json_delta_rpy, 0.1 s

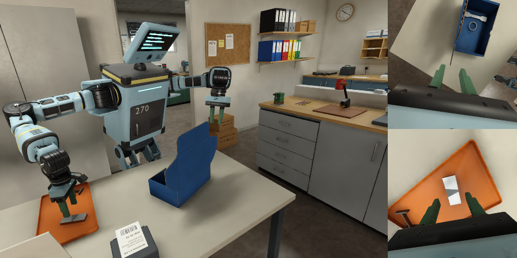R 289 -580 67, 0 -1 -100, 75 -66 0, 61. L 564 34 293, 2 -24 -97, -100 -6 -1, 35. Base. Camera 1082 -746 607, -61 71 -35, 77 63 -5

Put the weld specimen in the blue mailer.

{"right": {"position": {"x": -0.1, "y": 0.2, "z": -13.0}}}
